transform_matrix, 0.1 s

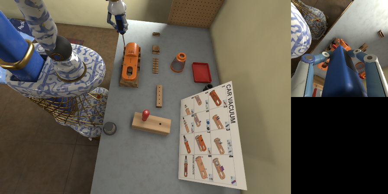R 318 218 1005, 13 0 -99, 97 22 13, 41, tips 0 -27 145, 27 16 146, -24 14 146. Base. Camera 434 -481 1582, 6 44 -90, 100 5 8
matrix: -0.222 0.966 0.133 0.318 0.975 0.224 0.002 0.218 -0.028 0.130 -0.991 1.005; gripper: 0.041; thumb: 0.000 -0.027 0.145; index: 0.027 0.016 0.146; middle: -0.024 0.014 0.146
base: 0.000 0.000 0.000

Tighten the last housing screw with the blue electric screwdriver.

matrix: -0.220 0.958 0.183 0.315 0.974 0.225 -0.006 0.217 -0.047 0.177 -0.983 1.005; gripper: 0.027; thumb: 0.000 0.007 0.126; index: -0.016 -0.008 0.114; middle: 0.017 -0.010 0.112
